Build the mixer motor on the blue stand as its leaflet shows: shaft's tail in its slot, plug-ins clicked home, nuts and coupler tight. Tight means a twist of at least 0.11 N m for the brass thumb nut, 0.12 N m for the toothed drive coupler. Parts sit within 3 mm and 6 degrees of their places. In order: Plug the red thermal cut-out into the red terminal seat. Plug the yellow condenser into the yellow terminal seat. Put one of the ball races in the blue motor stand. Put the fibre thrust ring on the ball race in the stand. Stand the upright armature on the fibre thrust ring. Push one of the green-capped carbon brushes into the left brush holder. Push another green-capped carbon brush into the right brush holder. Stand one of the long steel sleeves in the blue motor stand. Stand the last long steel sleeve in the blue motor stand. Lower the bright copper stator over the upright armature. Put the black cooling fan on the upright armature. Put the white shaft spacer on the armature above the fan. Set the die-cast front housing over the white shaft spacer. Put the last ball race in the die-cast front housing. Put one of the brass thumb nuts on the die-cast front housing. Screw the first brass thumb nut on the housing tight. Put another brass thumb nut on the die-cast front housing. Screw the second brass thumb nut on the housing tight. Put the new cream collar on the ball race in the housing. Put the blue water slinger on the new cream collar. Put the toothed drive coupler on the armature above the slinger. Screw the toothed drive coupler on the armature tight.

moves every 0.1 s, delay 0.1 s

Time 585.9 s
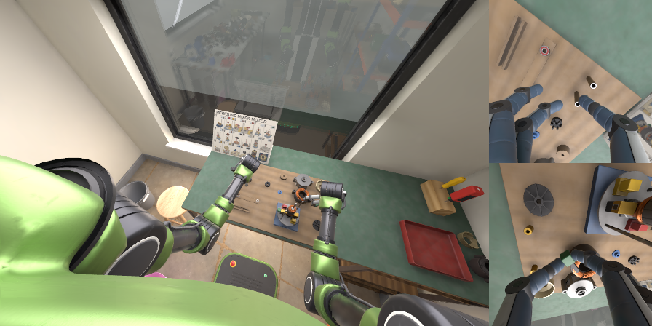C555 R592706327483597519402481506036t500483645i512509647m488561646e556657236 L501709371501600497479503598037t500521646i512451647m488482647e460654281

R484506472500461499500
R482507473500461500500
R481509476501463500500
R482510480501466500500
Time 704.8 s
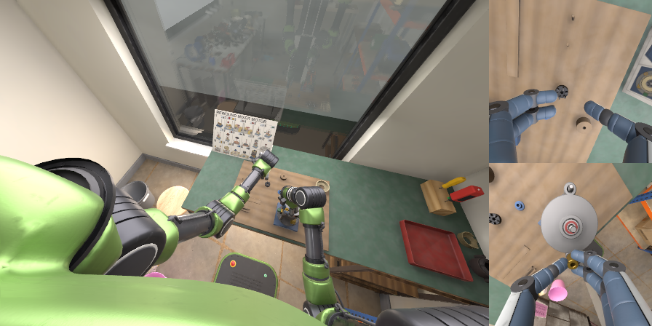C555 R546684314506599491548490413002t500489644i512509646m488507647e553657223 L529710377500600497518503598035t500527630i512474631m488474631e473648293

R499499500501521500500t500510495i500488494m500492496
R499499500t500512495i500487494m500490496
Ri500486494
hold
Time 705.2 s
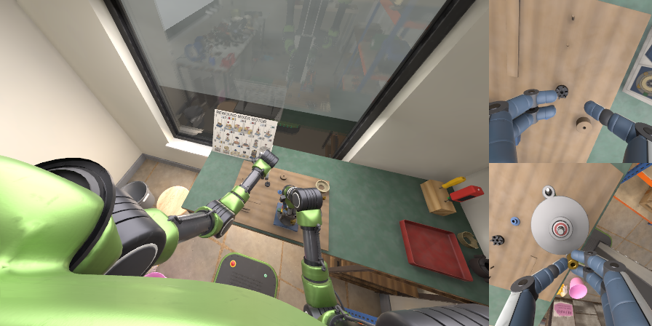C555 R546684314503600491526490404002t500489644i512510646m488507646e553657221 L529710377500600497518503598035t500527630i512474631m488474631e473648293

hold
Rt500506497i500493497m500495498
Rt500500499i500499500m500499500
Rt500498500i500501500m500501500
Rt500497500i500502500m500502500
Rt500497500i500503499m500503499
Rt500492500i500508499m500511499
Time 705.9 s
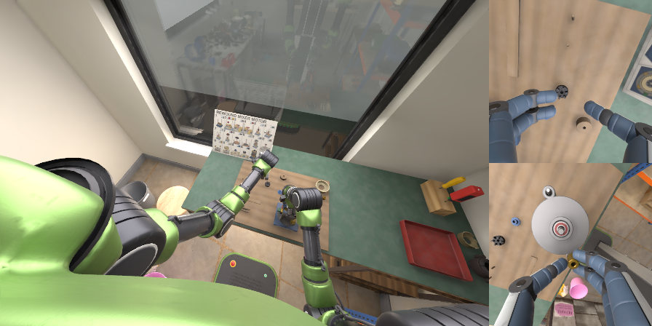C555 R546684314503600491526491404008t500487644i512512647m488510647e554657221 L529710377500600497518503598035t500527630i512474631m488474631e473648293

Rt500488501i500515500m500518499
Ri500515500m500518500
Ri500508500m500508500
Ri500501500m500501500
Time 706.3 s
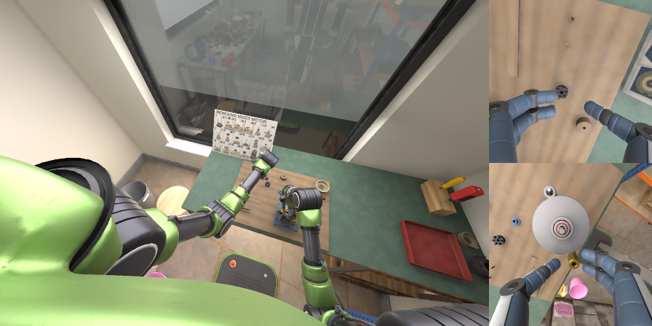C555 R546684314503600491526490404034t500476645i512526646m488527646e554657221 L529710377500600497518503598035t500527630i512474631m488474631e473648293

Rm500498500
hold
Ri500499500
hold
R501499499499493500500
R504499500499481500500
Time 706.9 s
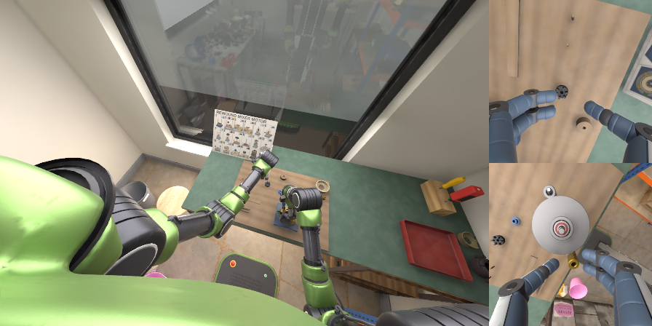C555 R546684314504600491526490404034t500474645i512526646m488526646e554657221 L529710377500600497518503598035t500527630i512474631m488474631e473648293

R507498502499470500500
R508498502499464500500
R502498497500462500500
R491499488500462501500
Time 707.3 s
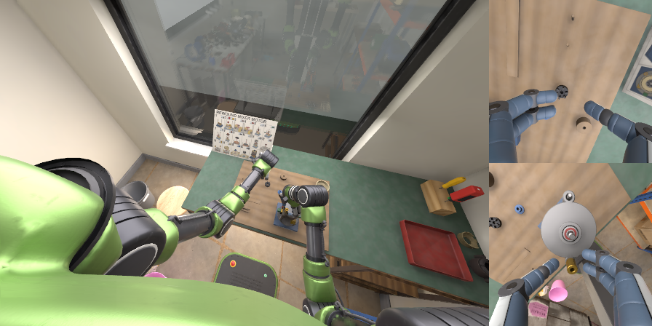C555 R548684315507599491557489419034t500474645i512525646m488526646e553657224 L529710377500600497518503598035t500527630i512474631m488474631e473648293

R491499478500462501500
R501499473499462500500
R513499480500462500500
R517500495500462500500
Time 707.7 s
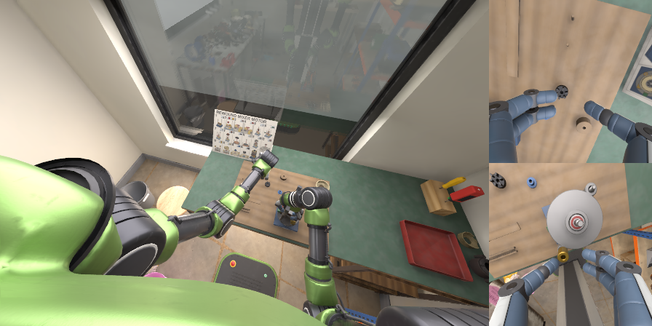C555 R547684308510599495587489453034t500474645i512525646m488526646e553657222 L529710377500600497518503598035t500527630i512474631m488474631e473648293

R512500506499477500500
R501500509499505500500
R494499508499530500500
R493499508501544500500
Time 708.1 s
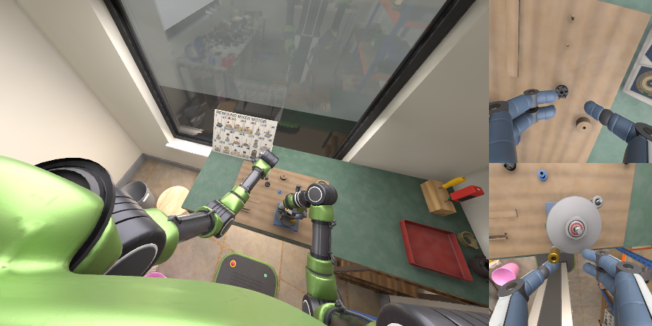C555 R550684309510599496595489469035t500474645i512525646m488526646e553657225 L529710377500600497518503598035t500527630i512474631m488474631e473648293

R498499508501548500500
R504500505501549500500t500502500
R507500499501550500500t500503500
R507500492501550499500t500505499
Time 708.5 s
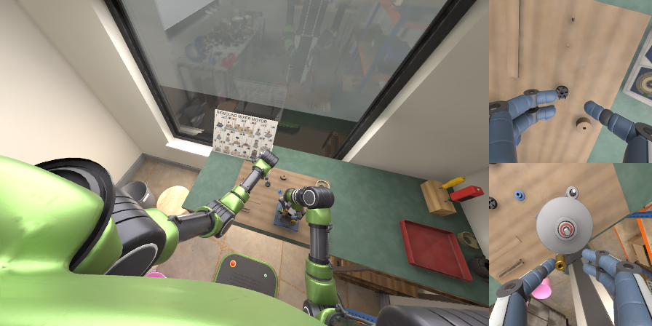C555 R550684311507599491565489425038t500470646i512525646m488526646e553657222 L529710377500600497518503598035t500527630i512474631m488474631e474648293

R508499492501534499500
R511499500501506499500t500506499
R505499510501481500500t500507499
R492499517501467500500
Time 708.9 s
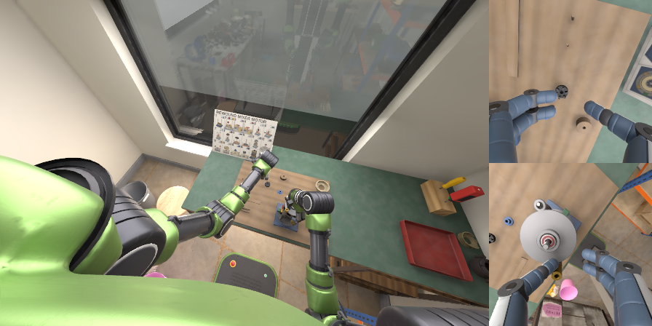C555 R553684310504599490539489409034t500474645i512525646m488526646e553657218 L529710377500600497518503598035t500527630i512474631m488474631e473648293

R480499512500463500500t500499500
R475500498500462500500
R483500483500462500500
R499499473500462500500
